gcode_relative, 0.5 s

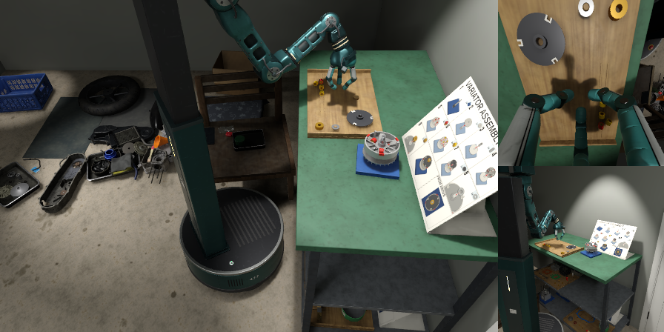R 503 -74 109, 0 -1 -100, -46 89 -1, 27, tips 0 -22 152, 19 11 153, -19 11 153. Base. Camera -290 -1075 964, 25 65 -72, 91 -42 -6

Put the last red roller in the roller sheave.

G91 G1 X21.6 Y97.5 Z-16.3 A0.0 B0.2 C19.6 S27.0
